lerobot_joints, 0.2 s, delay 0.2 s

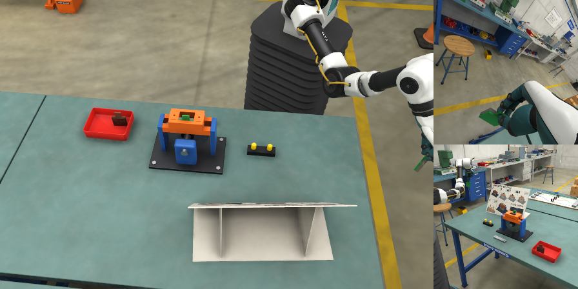R joints 70 35 71 23 -100 -1, 589 -522 1162, 6 0 -100, 97 -25 6, 0, tips 15 38 124, 24 52 126, 6 54 125, -10 42 56, -22 42 51. Torso joints 329. Base. Camera 467 -1317 1946, -35 50 -79, 81 58 0
{"j1.pos": 69.6, "j2.pos": 35.4, "j3.pos": 71.3, "j4.pos": 22.8, "j5.pos": -99.7, "j6.pos": -0.8, "grip.pos": 0, "thumb_x.pos": 14.9, "thumb_y.pos": 38.5, "thumb_z.pos": 124.1, "index_x.pos": 24.2, "index_y.pos": 52.5, "index_z.pos": 125.6, "middle_x.pos": 5.9, "middle_y.pos": 53.9, "middle_z.pos": 125.1, "ring_x.pos": -10.1, "ring_y.pos": 42.4, "ring_z.pos": 55.9, "little_x.pos": -22.1, "little_y.pos": 42.0, "little_z.pos": 50.9, "t1.pos": 329.1, "forward.pos": 0.0, "left.pos": 0.0, "turn_left.pos": 0.0}

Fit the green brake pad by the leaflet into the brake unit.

{"j1.pos": 69.5, "j2.pos": 35.6, "j3.pos": 71.9, "j4.pos": 23.2, "j5.pos": -100.0, "j6.pos": -0.7, "grip.pos": 0, "thumb_x.pos": 17.7, "thumb_y.pos": 57.3, "thumb_z.pos": 117.0, "index_x.pos": 21.2, "index_y.pos": 42.2, "index_z.pos": 121.6, "middle_x.pos": 5.2, "middle_y.pos": 45.6, "middle_z.pos": 120.8, "ring_x.pos": -10.2, "ring_y.pos": 42.6, "ring_z.pos": 55.7, "little_x.pos": -21.5, "little_y.pos": 41.6, "little_z.pos": 51.1, "t1.pos": 329.1, "forward.pos": -4.2, "left.pos": 1.0, "turn_left.pos": -1.1}
